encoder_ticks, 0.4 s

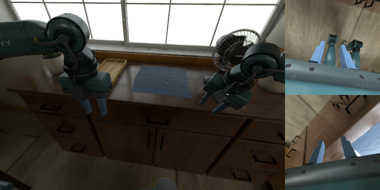R joints 107 50 -101 113 -89 73 -88, 471 -167 229, 26 16 -95, 45 85 26, 42. L joints 115 54 -96 125 -70 93 -109, 347 191 275, 1 0 -100, 1 -100 0, 37. Torso joints 245. Base. Camera 114 14 541, 77 13 -63, 16 -99 0
3263,2618,901,3333,1039,2874,1047,42,3360,2661,953,3471,1252,3108,812,37,245,0,0,2048

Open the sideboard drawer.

3219,2582,867,3462,814,2801,1448,30,3366,2682,950,3524,1258,3099,841,27,245,0,0,2048
